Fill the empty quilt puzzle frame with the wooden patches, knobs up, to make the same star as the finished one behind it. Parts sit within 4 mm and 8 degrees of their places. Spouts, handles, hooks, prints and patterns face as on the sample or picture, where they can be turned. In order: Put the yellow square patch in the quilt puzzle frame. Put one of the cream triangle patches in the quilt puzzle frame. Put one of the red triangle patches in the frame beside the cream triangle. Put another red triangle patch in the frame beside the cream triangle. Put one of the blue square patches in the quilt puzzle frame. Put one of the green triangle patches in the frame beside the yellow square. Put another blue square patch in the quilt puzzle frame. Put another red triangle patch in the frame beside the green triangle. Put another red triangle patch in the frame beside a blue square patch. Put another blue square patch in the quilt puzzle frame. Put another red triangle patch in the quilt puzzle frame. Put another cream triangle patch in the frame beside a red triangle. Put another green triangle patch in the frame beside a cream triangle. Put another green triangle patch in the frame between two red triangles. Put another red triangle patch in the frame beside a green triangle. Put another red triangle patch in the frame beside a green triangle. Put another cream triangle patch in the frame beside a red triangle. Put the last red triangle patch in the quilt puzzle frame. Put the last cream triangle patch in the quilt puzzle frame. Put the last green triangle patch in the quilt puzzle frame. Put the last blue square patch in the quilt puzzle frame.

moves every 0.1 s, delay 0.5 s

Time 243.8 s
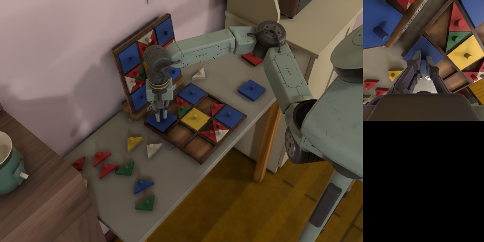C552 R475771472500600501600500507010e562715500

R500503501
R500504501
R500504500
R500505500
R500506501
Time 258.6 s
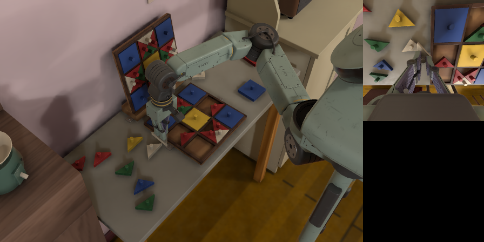C552 R482765452497600499568503574010e561715500

R500502500
hold
hold
R500500500500498500500
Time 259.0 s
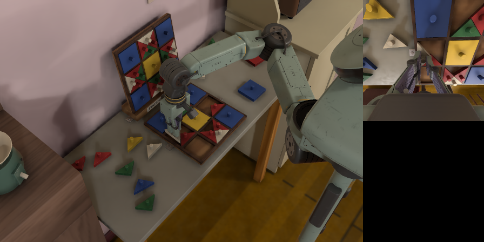C552 R488770455499600499567502574010e566719501

R500500499500495501500
R500501499500494501500
R500502499
R500504500
R500505500
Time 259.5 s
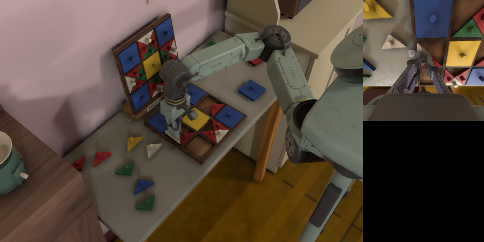C552 R488770455499600499567502575010e566720502

R500506500
R500506500
R500506500
R500507500
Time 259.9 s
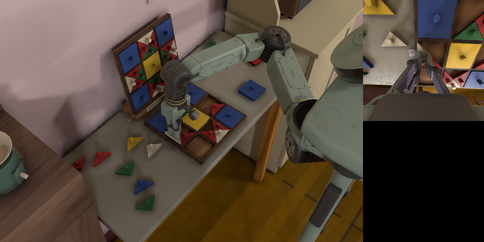C552 R488771455498600499562502578010e567720502

R500500500500500500500
R499499501
hold
R500500500500500499500
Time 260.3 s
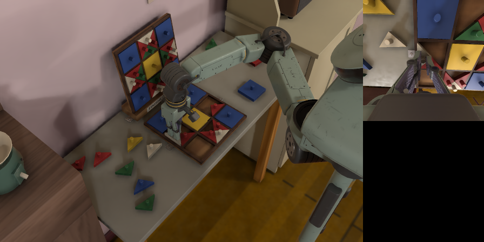C552 R488773455497600499562503578010e567721502

hold
hold
R501495500
R501491500
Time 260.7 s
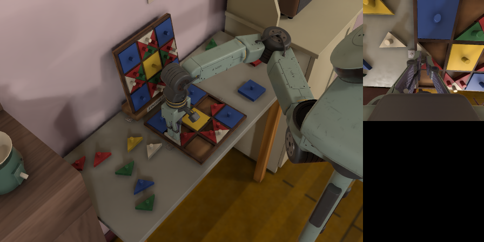C552 R488773455497600499562503578010e567721502

R500493500
hold
hold
hold
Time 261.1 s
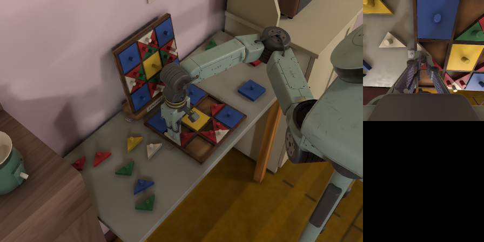C552 R488772455498600499562502578010e567721502

R500500500499500499500
R500500500498500497500
R499500500497500495500
R499500500497500494500
R499501501498500495500
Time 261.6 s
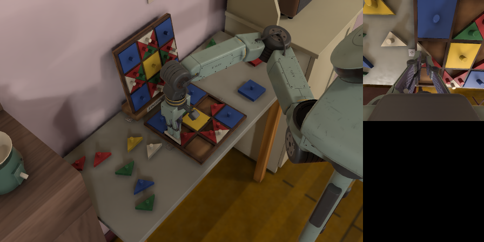C552 R488771455498600499562502578010e567720502

R500501501499500496500
hold
hold
hold
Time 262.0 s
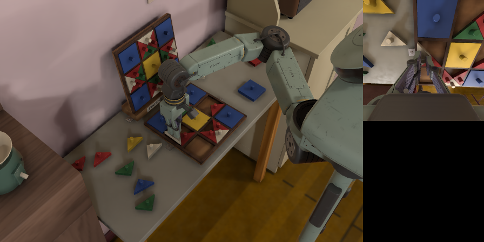C552 R488771455503600496562501578010e564720501

R500502500
R500504500
R500505500
R500505500
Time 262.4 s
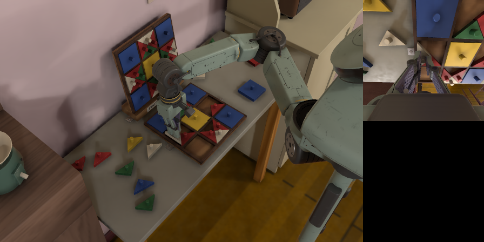C552 R488771455508600494562500578010e563720501

R500505500
R500506500
R500505500
R500505500
hold
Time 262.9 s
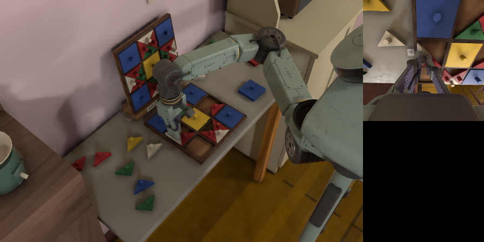C552 R488772455508600494562500578010e563721501

hold
hold
hold
hold
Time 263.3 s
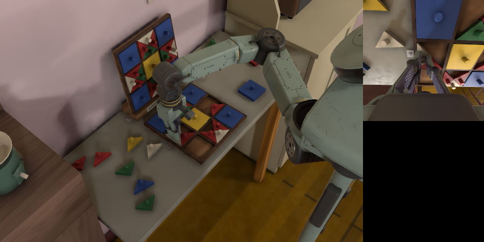C552 R488774455507600494562500578010e563722501

hold
R500500500500500500500
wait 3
R500500500500500500510
R500500500500500500508
hold
hold
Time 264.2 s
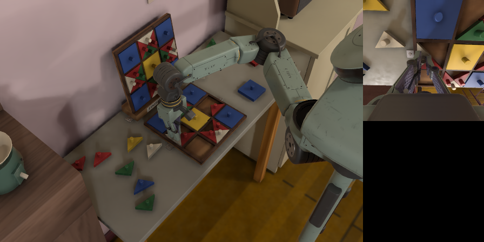C552 R488774455507600495562500578010e563722501

hold
hold
hold
R500497500
R500493500
